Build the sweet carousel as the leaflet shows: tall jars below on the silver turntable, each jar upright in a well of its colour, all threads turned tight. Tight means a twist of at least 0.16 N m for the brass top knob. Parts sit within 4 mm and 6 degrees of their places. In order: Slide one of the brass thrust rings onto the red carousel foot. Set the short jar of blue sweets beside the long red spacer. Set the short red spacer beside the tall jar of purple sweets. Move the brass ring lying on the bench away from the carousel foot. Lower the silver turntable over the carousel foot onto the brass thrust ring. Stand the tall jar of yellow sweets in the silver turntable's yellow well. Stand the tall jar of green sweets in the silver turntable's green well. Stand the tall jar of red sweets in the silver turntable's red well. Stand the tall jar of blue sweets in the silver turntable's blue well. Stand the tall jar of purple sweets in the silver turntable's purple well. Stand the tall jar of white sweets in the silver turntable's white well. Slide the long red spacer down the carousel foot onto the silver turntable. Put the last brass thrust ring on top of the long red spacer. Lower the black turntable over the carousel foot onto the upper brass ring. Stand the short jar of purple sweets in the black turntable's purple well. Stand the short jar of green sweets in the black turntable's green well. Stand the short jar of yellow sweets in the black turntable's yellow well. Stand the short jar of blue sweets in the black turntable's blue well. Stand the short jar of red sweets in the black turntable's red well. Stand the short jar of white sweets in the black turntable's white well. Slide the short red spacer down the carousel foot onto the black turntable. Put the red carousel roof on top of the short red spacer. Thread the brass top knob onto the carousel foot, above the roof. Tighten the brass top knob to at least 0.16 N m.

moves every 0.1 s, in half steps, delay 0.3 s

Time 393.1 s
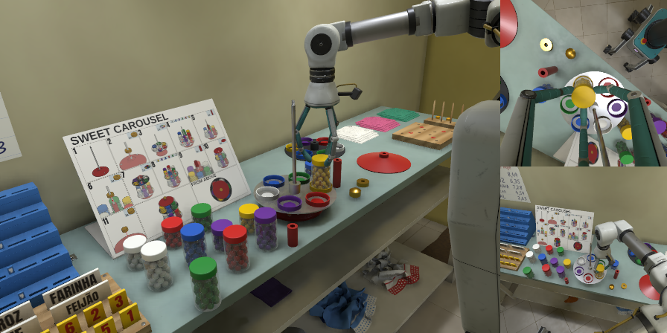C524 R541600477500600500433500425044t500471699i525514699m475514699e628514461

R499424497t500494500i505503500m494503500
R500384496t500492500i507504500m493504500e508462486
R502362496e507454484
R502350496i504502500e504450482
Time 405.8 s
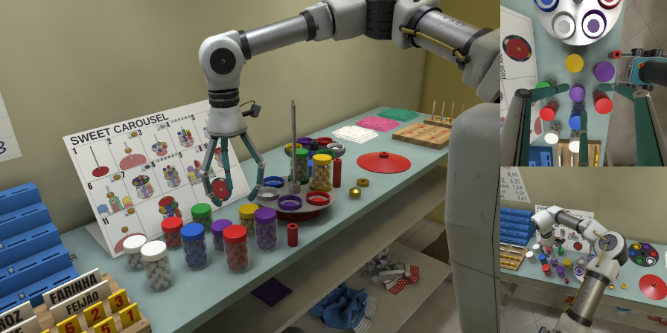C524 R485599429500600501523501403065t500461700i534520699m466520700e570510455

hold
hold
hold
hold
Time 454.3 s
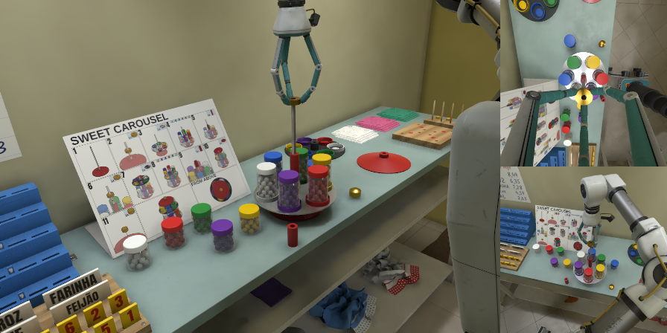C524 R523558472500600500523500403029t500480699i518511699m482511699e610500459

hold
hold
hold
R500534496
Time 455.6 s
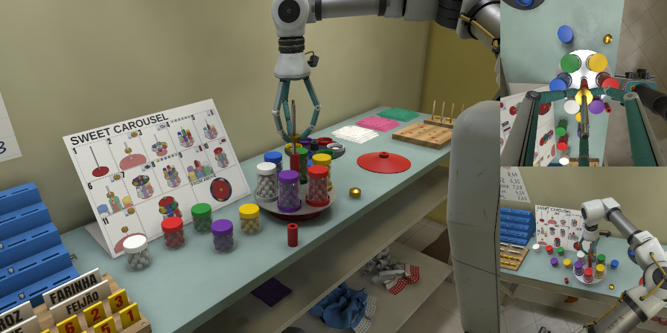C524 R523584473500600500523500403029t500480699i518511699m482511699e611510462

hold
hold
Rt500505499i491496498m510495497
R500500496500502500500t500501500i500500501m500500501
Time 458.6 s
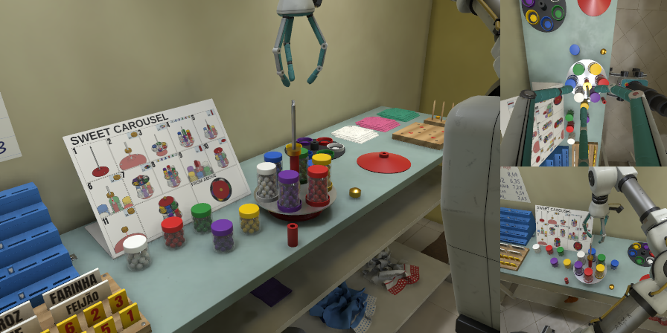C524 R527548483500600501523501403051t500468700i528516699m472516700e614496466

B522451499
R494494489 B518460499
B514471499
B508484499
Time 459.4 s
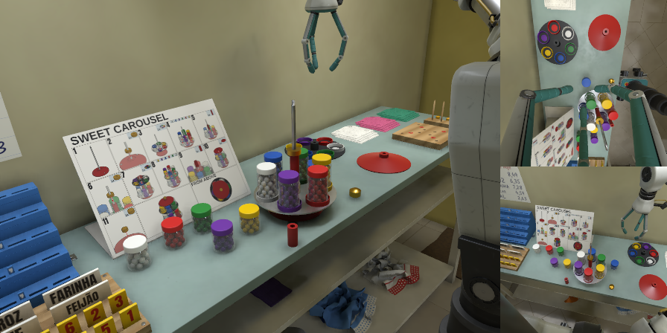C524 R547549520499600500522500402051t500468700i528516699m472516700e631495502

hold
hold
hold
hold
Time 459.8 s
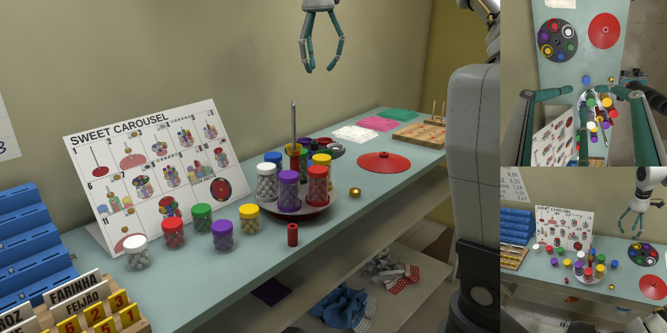C524 R545548517500600501522501402051t500468700i528516699m472516700e631495502

hold
hold
R501510513
R504528532
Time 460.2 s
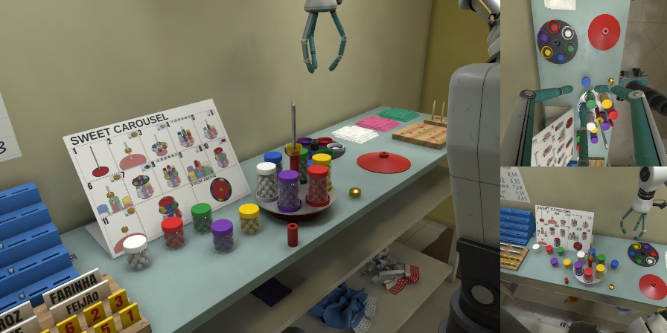C524 R547548519499600500522500402051t500468700i528516699m472516700e632496502

R507558555
R509582569
R510598578
R509606580
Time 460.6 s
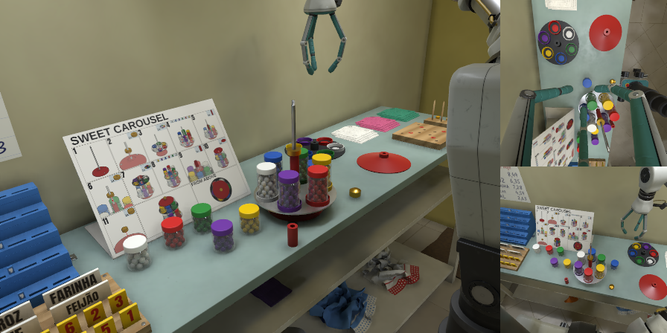C524 R547551521500600500522500402051t500468700i528516699m472516700e632497502

R509608580
R509608580
R509608580e486550518
R509608580
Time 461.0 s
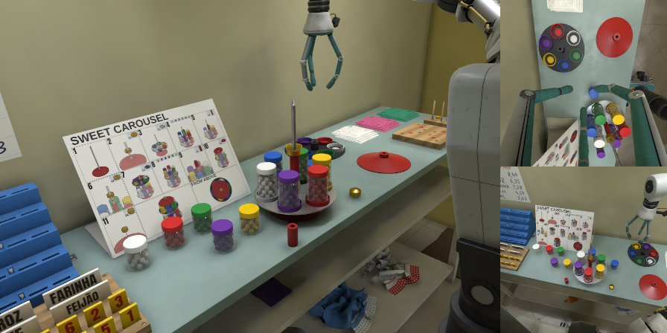C524 R548566534500600500522500402051t500468700i528516699m472516700e632504506

R509608580
R509608580
R511610581
R511610581
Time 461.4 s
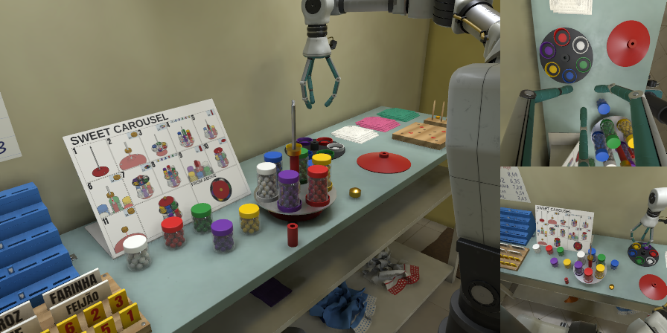C524 R549583547500600500522500402051t500468700i528516699m472516700e631512508

R511608581503498499500
R511606576
R509600565
R506588551
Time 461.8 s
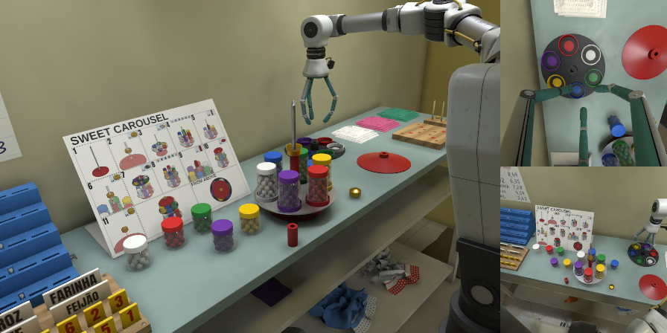C524 R551601560500600499522500402051t500468700i528516699m472516700e626521511

R504558530
R501530513
hold
hold
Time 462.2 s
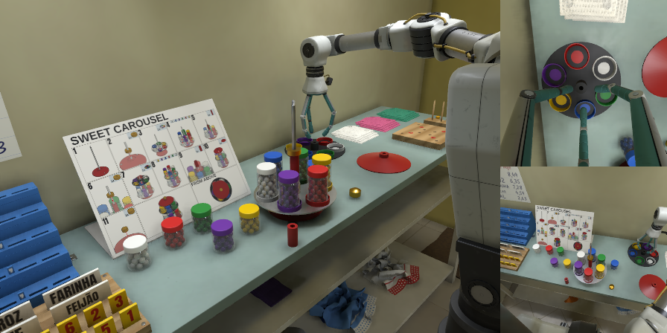C524 R552617571500600500523500403051t500468700i528516699m472516700e619531512

R502498496500500500500
hold
hold
R502512496t500504500i498499500m503498500
R502526496t500506500i496497500m505497500
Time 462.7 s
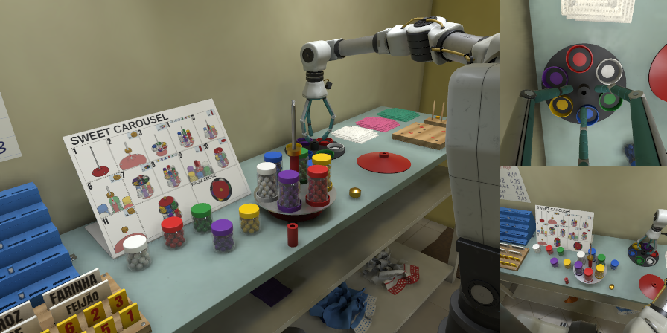C524 R552620572500600500523500403051t500468700i528516699m472516700e618533512

R502536496t500506500
R502536496t500506500i496497500m505497500
R502524496t500506500i496498500m505497500
Rt500506500i496498500m505497500
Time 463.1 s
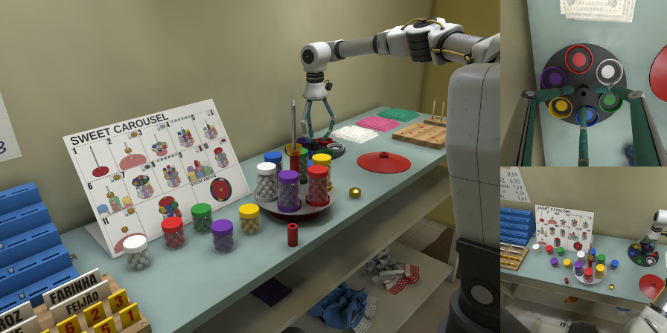C524 R552621572500600500523500403045t500472700i526515699m475514700e618534512

Rt500506500i496498500m505497500
Rt500506500i496498500m505497500
R500498496t500500499i496498500m505497500
Rt500499499i496498500m500500499
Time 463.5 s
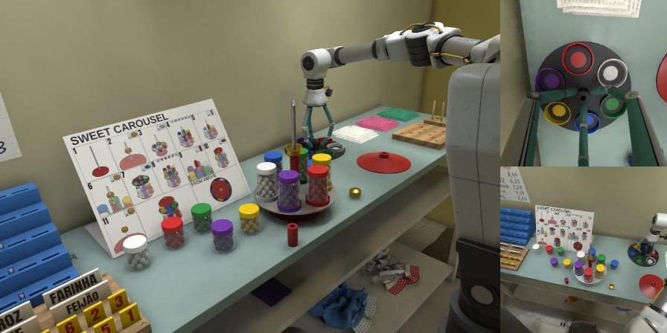C524 R552626572500600500523500403031t500479700i521512699m481511700e617537512

Ri496498500
Rt500508498i493496498m509494497
Rt500517495i482490493m521487493
Rt500520493i477487490m526485490
Rt500522492i474485488m529483487
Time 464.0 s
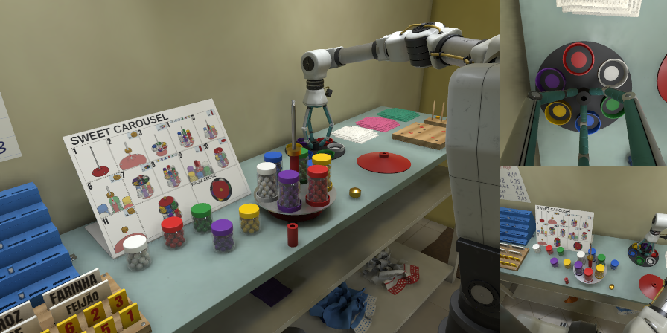C524 R552626572500600500523500403025t500481699i516509700m483510699e617537512

R503496497
Rt500520493i474486489
hold
R501496498
hold
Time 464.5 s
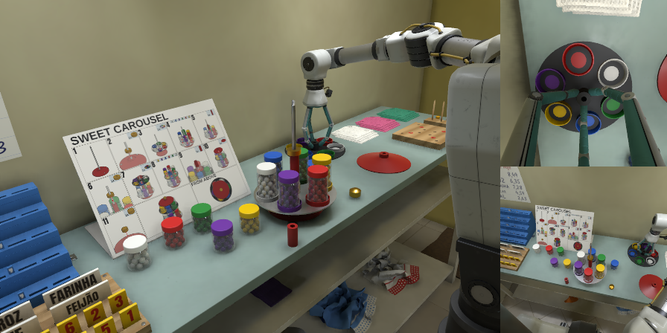C524 R552626572500600500523500403022t500484698i515508699m484510699e617537512

hold
hold
R500458496
R500420496i474488489
R500376496t500522492i472487488m530482486
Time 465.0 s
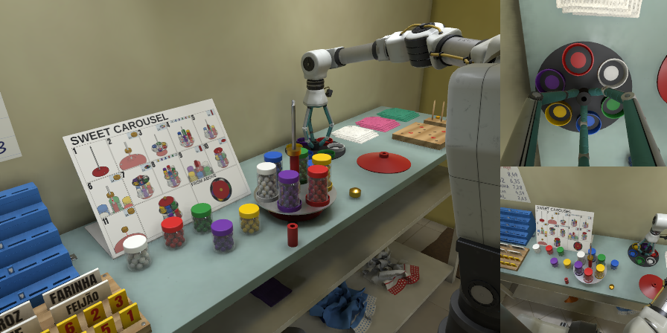C524 R553626572500600500523500403022t500484698i515508699m484510699e617537512

R502352494t500524491i469485486m534479484
R502344494t500527489i465482483m538477480e492432492
R500340496t500528489i464481482m539476479e486432487
R500340496e479432484
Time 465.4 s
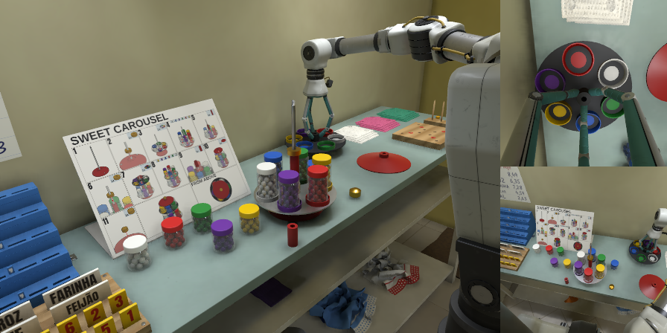C524 R553615572500600500523500403022t500484698i515509699m484510700e619533512

R499340493
R498340488
R495344476
R487358449i463482482
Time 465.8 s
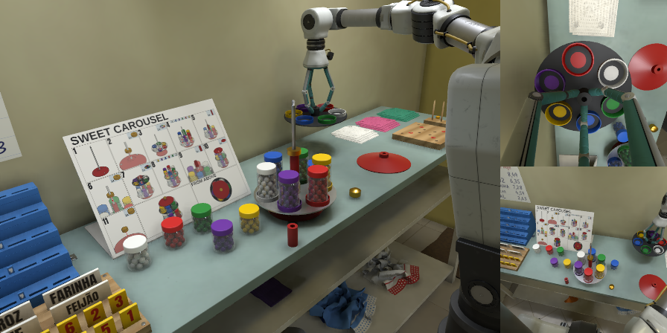C524 R553591572500600500523500403021t500485698i515508699m484510699e618521510

R480376421
R471404391500500500500
R464428371
R461448359
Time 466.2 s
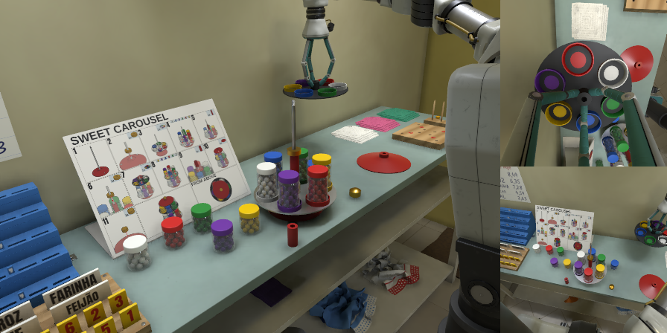C524 R552568569500600500523500403021t500485698i515508699m484510699e616511507

R459456354
R458458351
R458458351e506470487
R458458351t500527490i463483482e500468485
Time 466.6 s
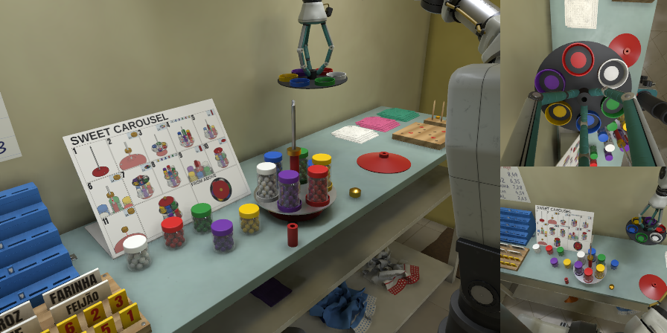C524 R546557550500600501523501403021t500485698i515509699m484510699e621503505

R458460351e492468483
R458460351e483470484
R458460351e477470482
R460460352e474468480
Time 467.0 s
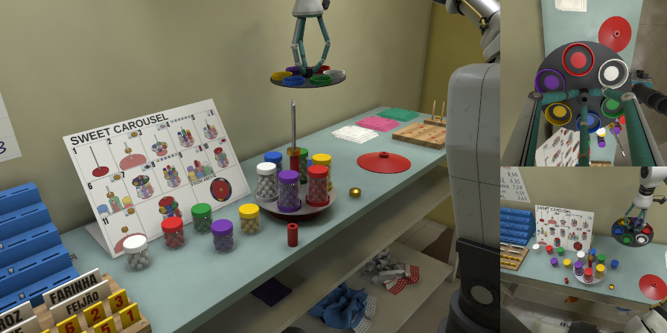C524 R539551527500600501523501403021t500485698i515509699m484510699e623498503

R460460352e466466477
R459460354i463483482m540476478e461466474
R457462353e455466472
R459476358e453472473
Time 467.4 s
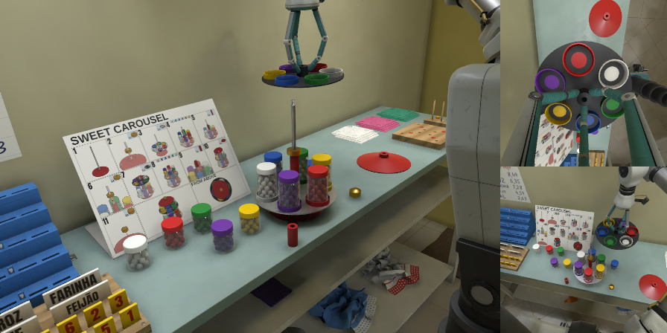C524 R533545504500600501523501403021t500485698i515509699m484510699e620492500

R461494368e456480476
R474528404e469498491
R486552442e484514506
R493550475e497518512
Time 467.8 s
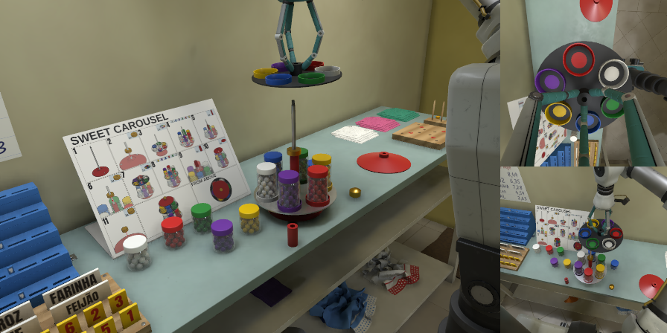C524 R526540482500600501523501403021t500485698i515509699m484510699e613486495

R500532491
hold
hold
hold
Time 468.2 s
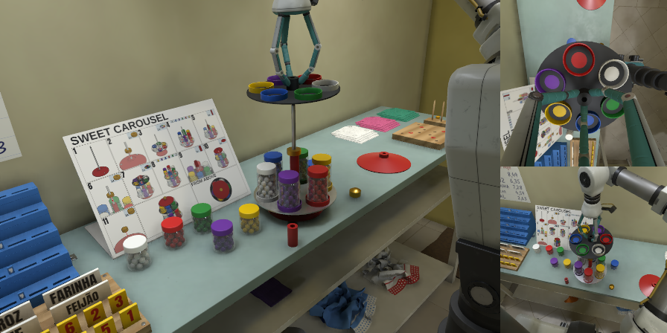C524 R523547473500600500523500403021t500485698i515509699m484510699e609486494

Rt500526490i463484482m541477478
hold
R499502497497500501500
R501506498
R500510500495500502500
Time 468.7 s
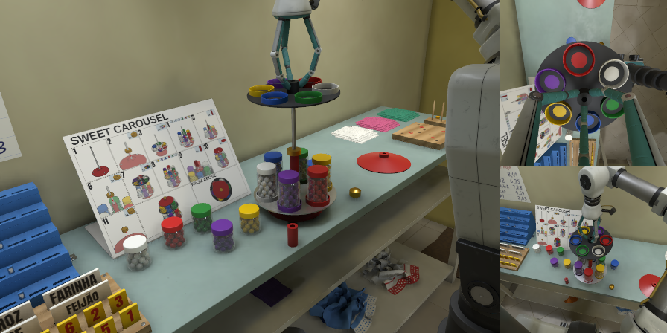C524 R523549473500600500523500403021t500485698i515509699m484510699e609487494

R500512500495500502500
R501512498
R501512498496500500500
R501512498
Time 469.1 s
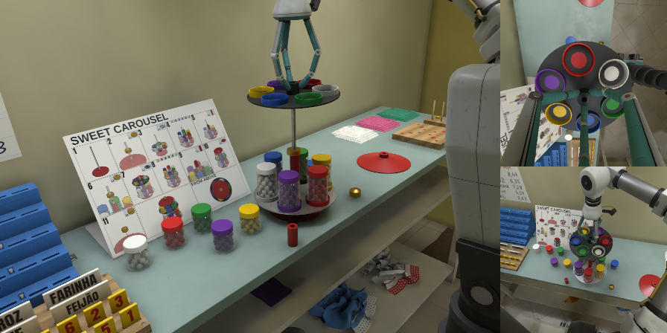C524 R523550473499600499523499403021t500485698i515509699m484511699e609488495

R501510498
R499510497
R500510496
R500510496
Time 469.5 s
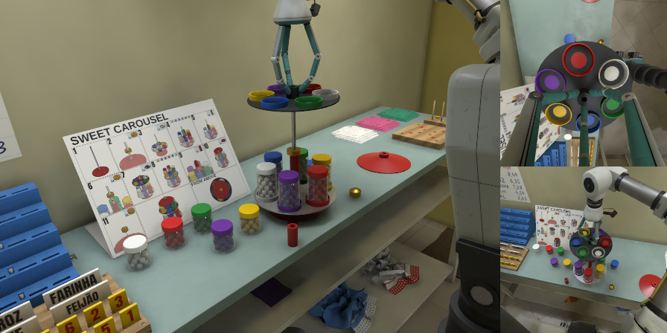C524 R523552473499600496523496403021t500485698i515509699m484511699e610490496

R500510496
R500510496
R500510496t500525491i462485482m541476477
hold
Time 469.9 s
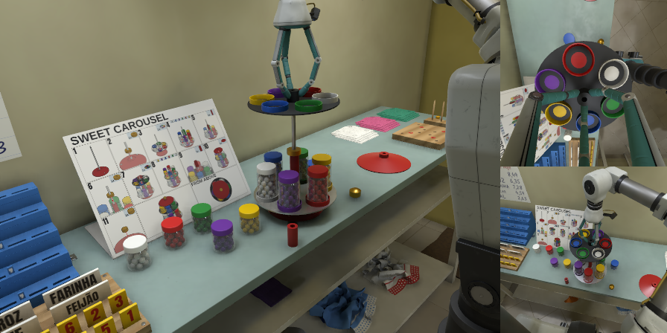C524 R523554473499600496523496403021t500485698i515509699m484511699e610490497

R501504498
hold
hold
R500496496
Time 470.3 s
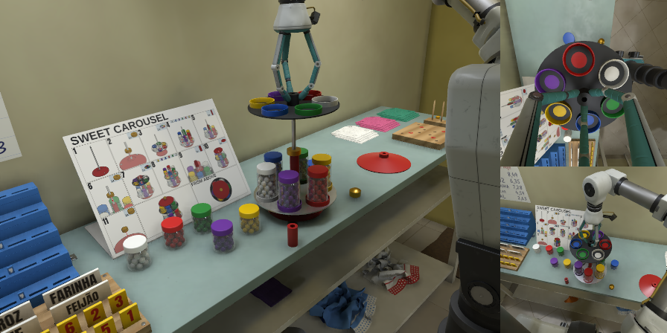C524 R523556473499600496523496403021t500485698i514510699m484510699e610491497

hold
R500498496m542477477
R500522496
R500556496
R499592497
R499614497
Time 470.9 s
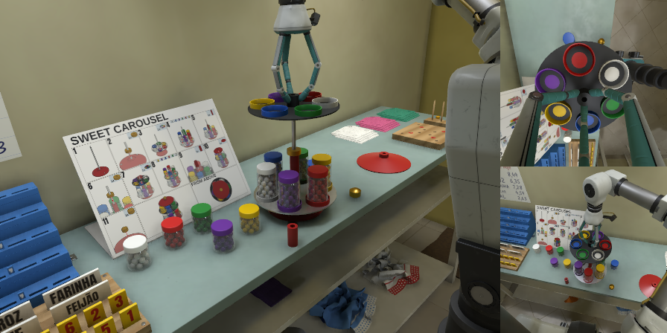C524 R523557473499600496523496403021t500485698i514510699m484511699e610492498

R502614496e497546523
R502602496
R500574496
R502550496
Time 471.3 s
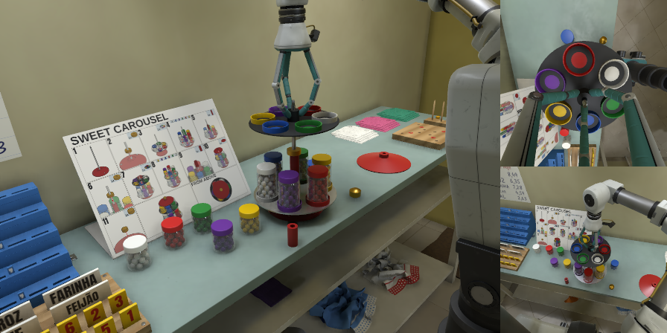C524 R523568473499600496523496403021t500485698i515510699m484511699e609496500

hold
R500510496t500524491m543477476
hold
hold
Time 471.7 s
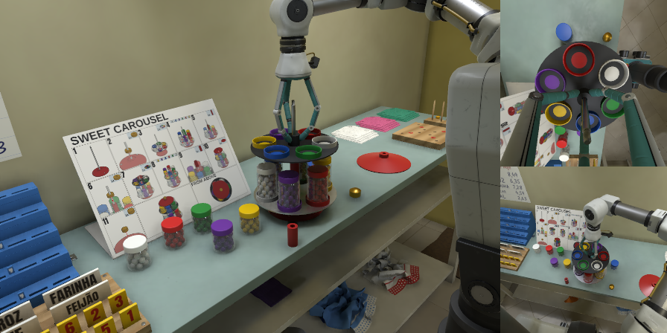C524 R523583473499600496523496403021t500485698i515510699m484511699e608502502

hold
R499498497500502500500t500515495i476491491m527485488
Rt500503499i496498499m505497499
R501498498500504500500t500499500i501500500m499500500
Rt500498500i501501500m499501500
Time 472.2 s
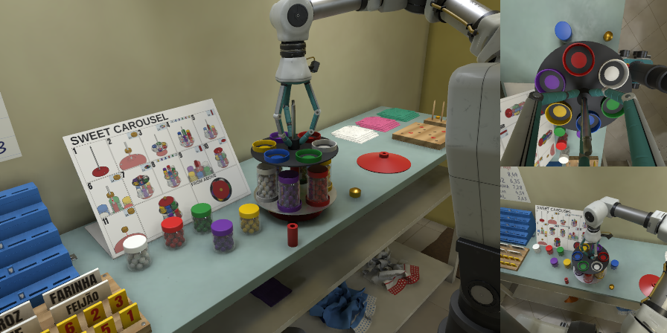C524 R523584473499600496523496403021t500485698i515510699m484511699e608502503

Rt500498500i501501500m499501500
R500494496500498500500t500498500i501501500m499501500
R496464494503496499500t500492501i506504500m494503500
R488436486t500486501i511506500m489505499
